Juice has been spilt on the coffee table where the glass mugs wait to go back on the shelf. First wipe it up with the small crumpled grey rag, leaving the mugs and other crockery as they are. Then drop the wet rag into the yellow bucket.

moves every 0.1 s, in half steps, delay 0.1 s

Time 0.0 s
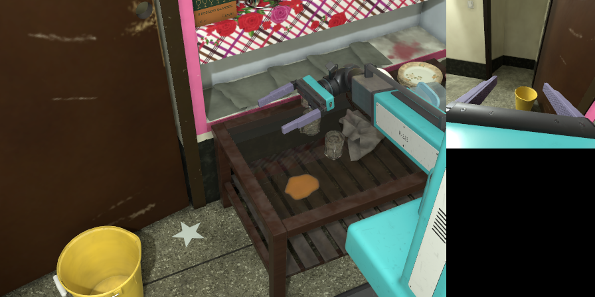C544 R519749542411514456456501590128e586731549

hold
R503500503501502499500
R507502507503508494497
R514504514503514489500
R519506520506522483495
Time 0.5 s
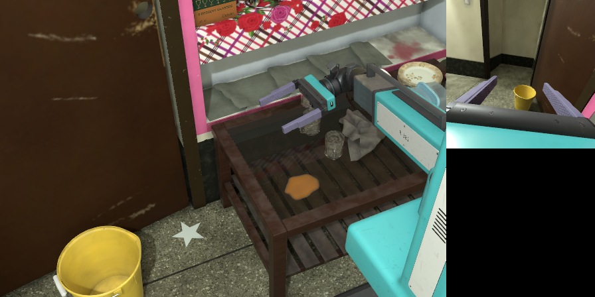C544 R520749543410517460459501591128e587730548

R523508525508526479500
R528508526508528479494
R530510529506530478500
R532510530506532478497
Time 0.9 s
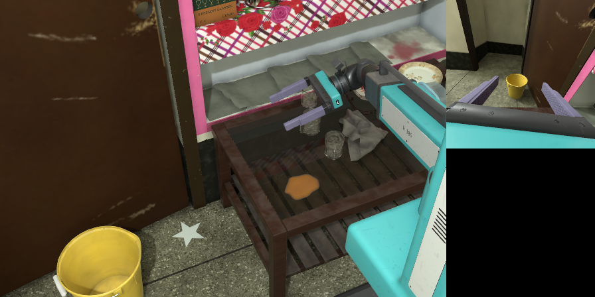C544 R525751548408532478477502597121e593723541

R533510532506532478500
R537512533505530479497
R539514538505530479500
R542514541505532479497
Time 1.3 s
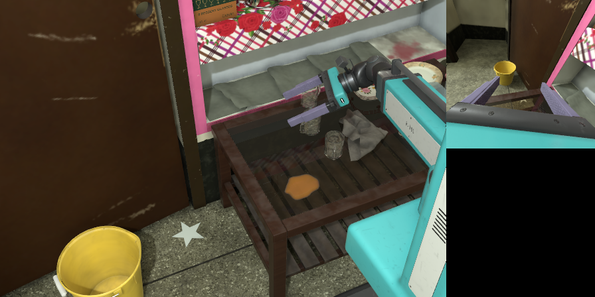C544 R533753555412547500500500600115e597716531

R544514546505532482500
R547514558503534483496
R549518563502534482500
R554518565502534482496
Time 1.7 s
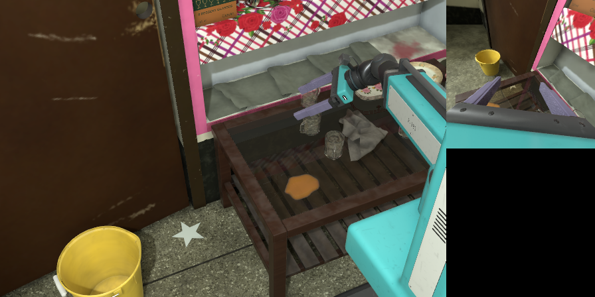C544 R544757567423559524526495596108e600711526

R558520564500534483500
R564524561500536486495
R571528554499536487500
R578530547497536489495
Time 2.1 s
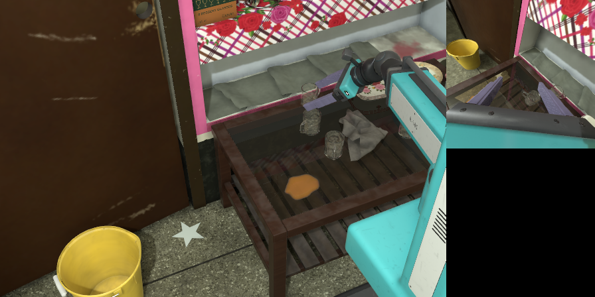C544 R556761579436566540547492588099e602710527

R585534540497538491500
R593540536497538494494
R598544528496536496500
R603546521494536497494
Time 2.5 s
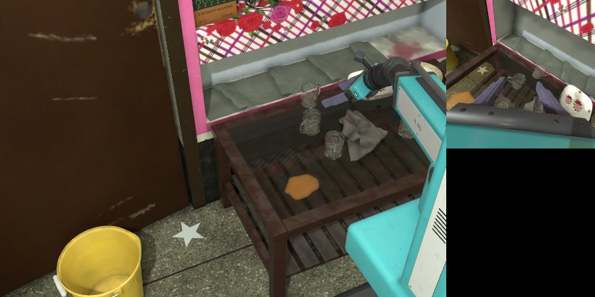C544 R574769587452570553568491573088e607713526

R602548514496534501500
R599550505496532504495
R595552498494530506500
R589552492494526506500
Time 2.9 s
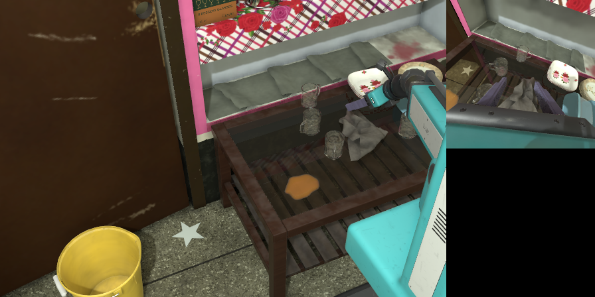C544 R596780589464571560584495555077e618721524

R575544492496522504500
R554532493497516503500
R531518495499510501500
hold
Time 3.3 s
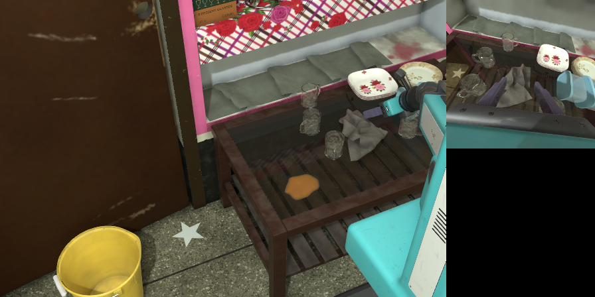C544 R610788587471571563591500542077e627729520

hold
R500500500
hold
R499504501
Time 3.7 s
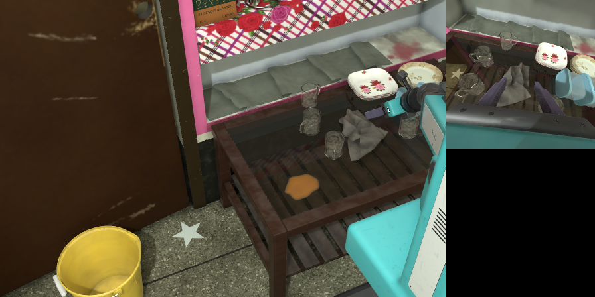C544 R611788587471572563591500542077e627729520

R491516505
R483532511
R473554518
R465568525
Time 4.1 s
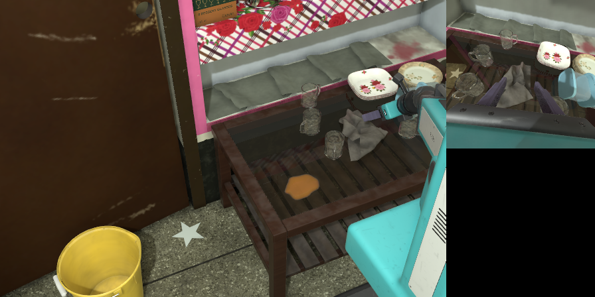C544 R608793589471572563591500542077e626732521

R464576526
R468574522
R481564512
R493550504500500500460
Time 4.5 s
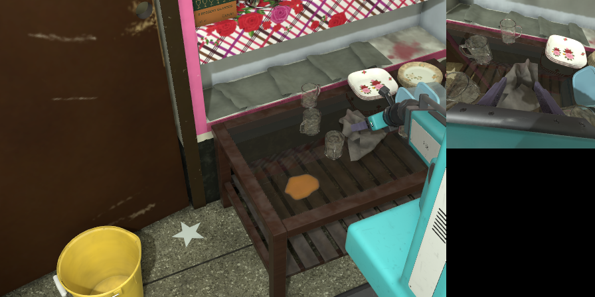C544 R601810594471572563591500542077e620748528

R500536500500500500460
R499528499499500499460
R500514500
R500506500500500500490
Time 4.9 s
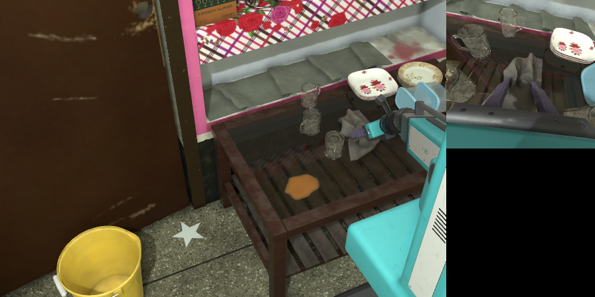C544 R601816594471572563591499542049e619753528

R501502499500500500490
R500500500499500501490
R500500500499500501490
R500500500500500500490
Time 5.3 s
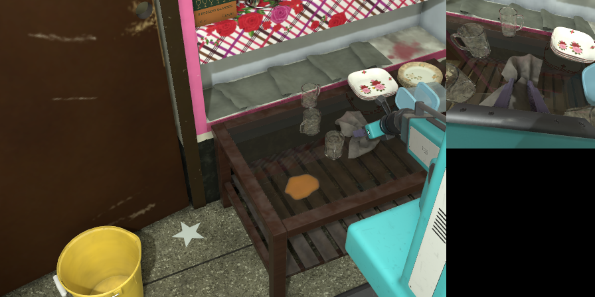C544 R601816594471572563591500542045e619753528

R500500500500500500490
R500500500500500500490
R500500500500500500490
R500500500500500500490
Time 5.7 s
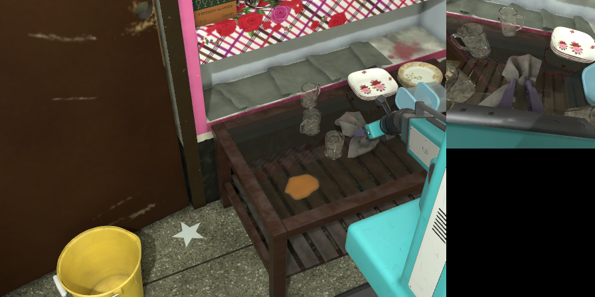C544 R601816594471572563591500542032e620753529

R500500500500500500490
R500500500500500500490
R500500500500500500492
R500500500500500500490
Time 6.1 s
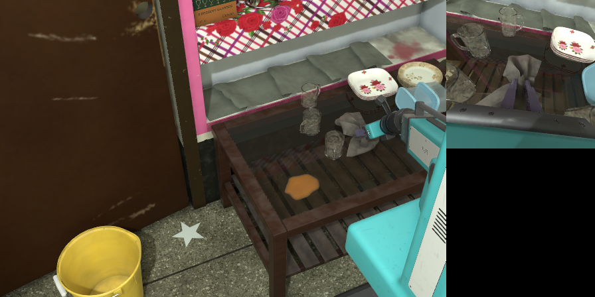C544 R601816594471572563591500542030e620753528

R500500500500500500490
R500500500500500500490
R500500500500500500495
hold
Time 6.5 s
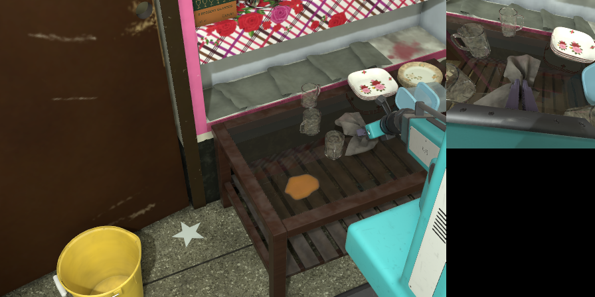C544 R601816594471572563591500542020e620753528

R500500500500500500490
R500500500500500500493
R500502500500500500495
hold
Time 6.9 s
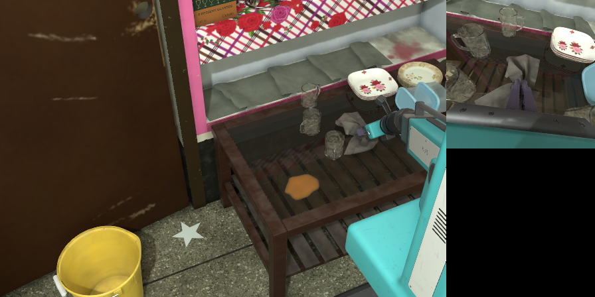C544 R601816594471572563591500542010e620753528

hold
hold
hold
hold
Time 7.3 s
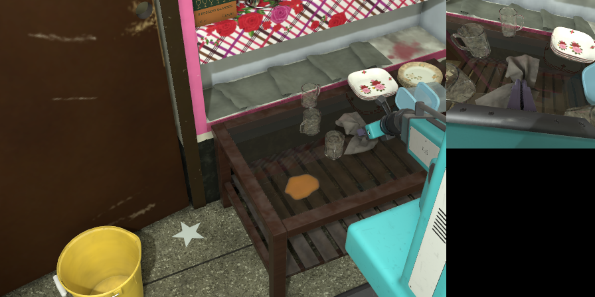C544 R601816594471572563591500542003e620753528

R500496500
R501486501e500484503
R501470501e500468503
R500454500e499454501
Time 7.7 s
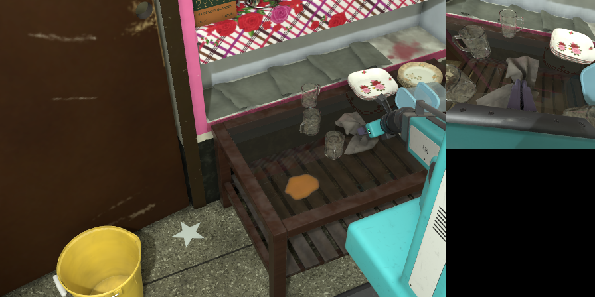C544 R601814594471572563591500542003e620752528

R500448500e499450499
R499450501e500450500
R499452501e500452500
R500454500e500454500
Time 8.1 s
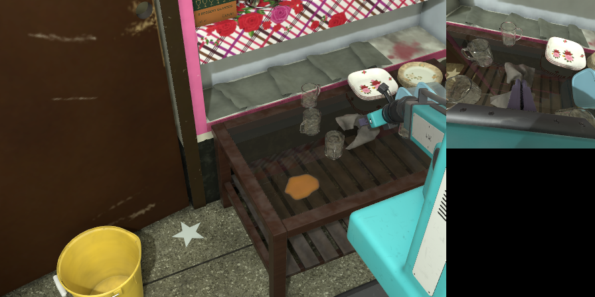C544 R601803594471572563591500542003e620742528

R500460500e500460500
R500474500e500472500
hold
R500498500
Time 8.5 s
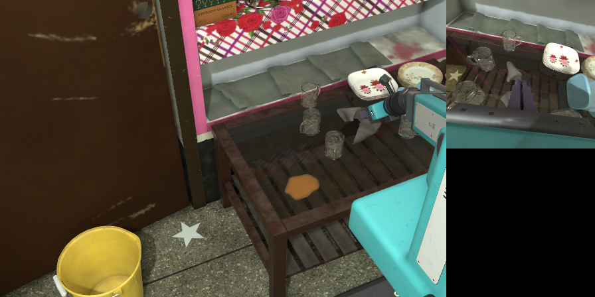C544 R601796594471572563591500542003e620734528

hold
hold
hold
hold
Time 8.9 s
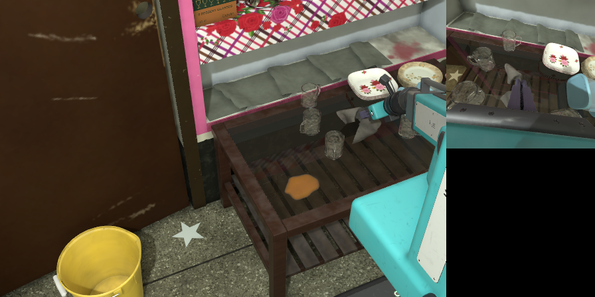C544 R601796594471572563591500542003e620733528

hold
hold
hold
R499482499500498500500
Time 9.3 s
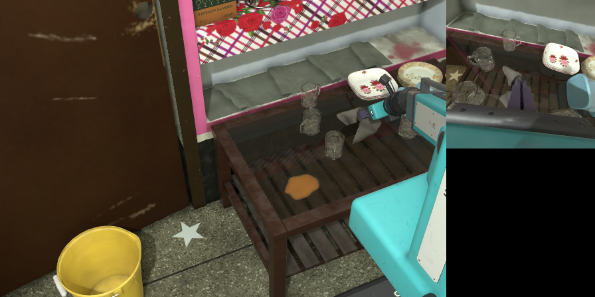C544 R601796594471572563591500542003e620733528

R497460497499496499500
R493434493499494499500
R488416490499492499500
R476406481497486497500
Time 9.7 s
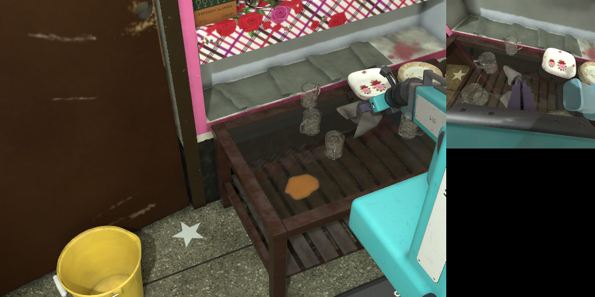C544 R600786593470573562589500545003e620726528

R462406472497480497500
R446420461496472496500
R432440452494466494500
R422464447494464494500
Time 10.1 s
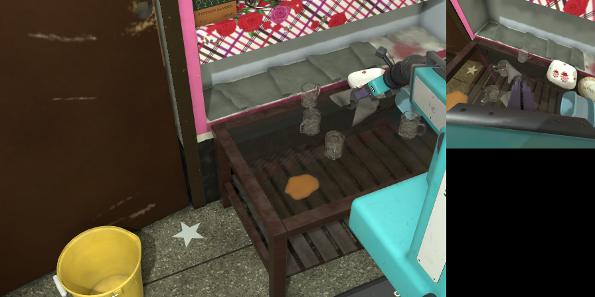C544 R591768586463575554581498559003e617709525

R421482446494462494500
R422492444494462494500
R421500443494462494500
R419506442494462494500
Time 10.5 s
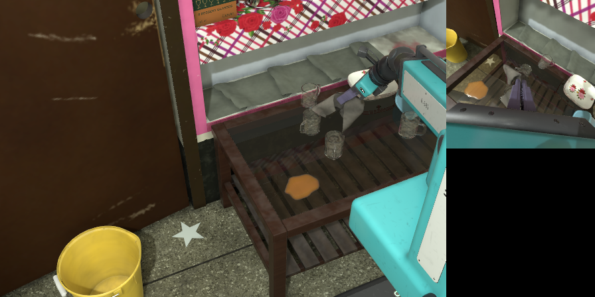C544 R574765575454579540562497578003e608702523

R419510439493462493500
R422522433492464494500
R425536430493466496500
R434552431496470496500
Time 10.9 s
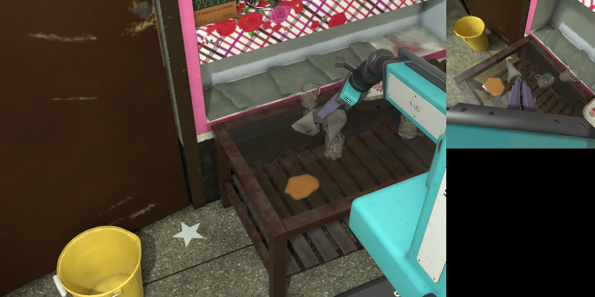C544 R555769559450584522537498593003e594703521

R444564432496476496500
R455570438496482496500
R466572447497486497500
R478560460499492499500
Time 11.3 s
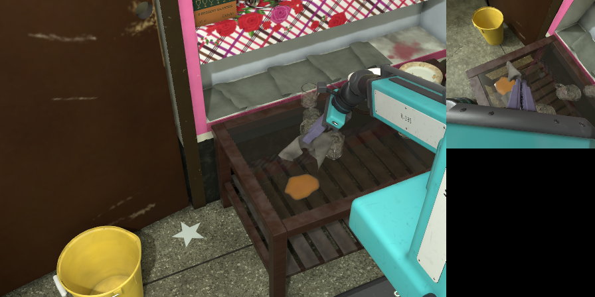C544 R545784546450586513523499597003e586714515

R486540474499494501500
R493520487
hold
R501500499499500499500
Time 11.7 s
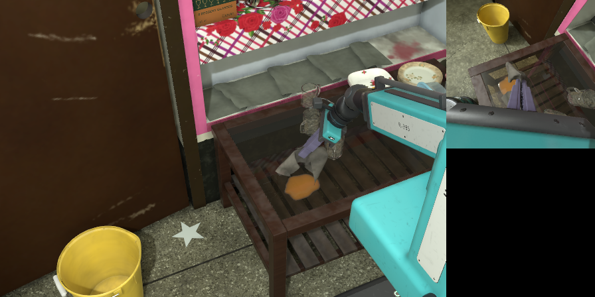C544 R543790543449585511521500598003e585718514

hold
R500500500
hold
hold
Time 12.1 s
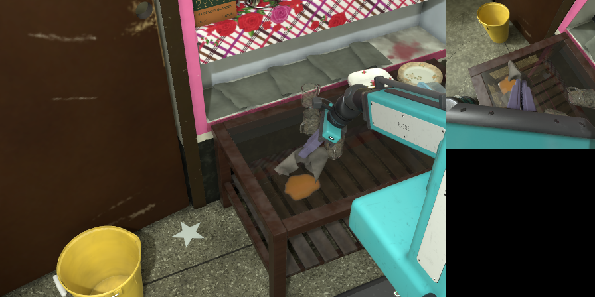C544 R543790542450586510521500598003e585718514

hold
hold
hold
hold
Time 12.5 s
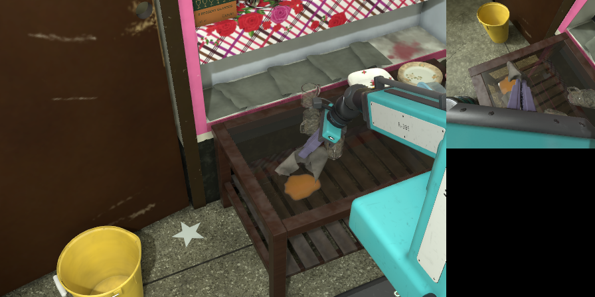C544 R543790542450586510521500598003e585718514

hold
hold
hold
hold
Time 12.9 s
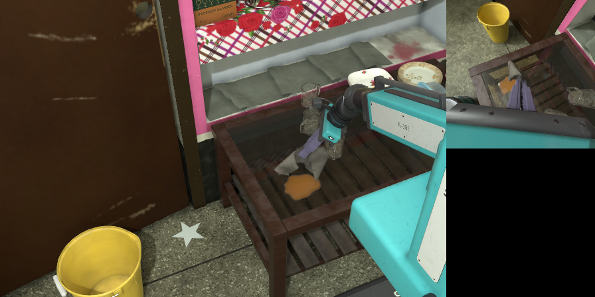C544 R543790542450586510521500598003e585718514

hold
hold
hold
hold
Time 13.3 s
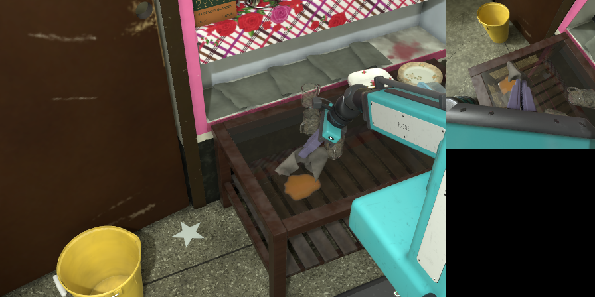C544 R543790542450586510521500598003e585718514

hold
hold
hold
hold
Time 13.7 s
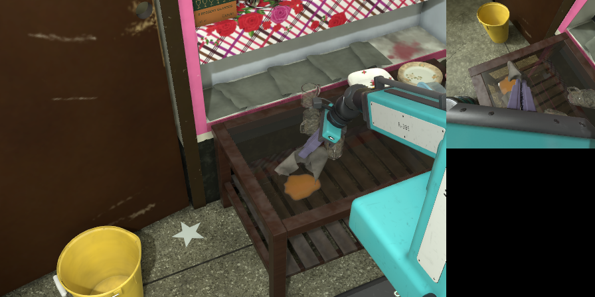C544 R543790542450586510521500598003e585718514

hold
R502516493
R503536486
R506560478
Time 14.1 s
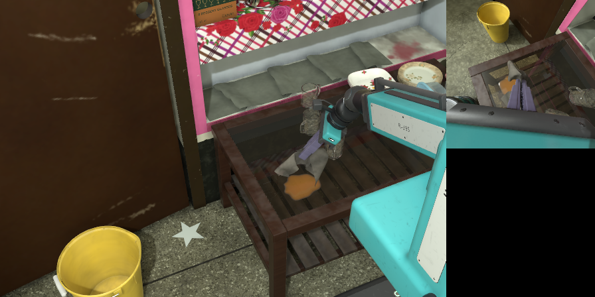C544 R543793541450586510521500598003e585721513

R509574472
R511582471
R513580476
R518568499
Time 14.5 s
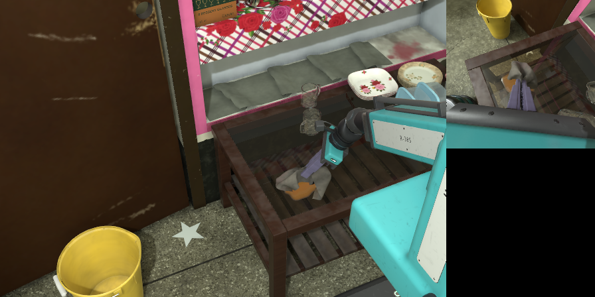C544 R546810535449586511521500598003e587735508

R521552525
R509530547
R490510556
R465502547
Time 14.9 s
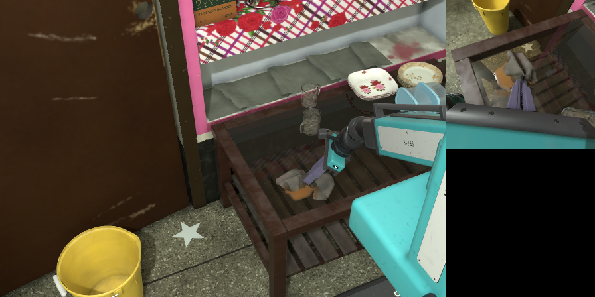C544 R547817543449586510521501598003e587742517

R443502527501500499500
R432502501
R434502480
R443500460
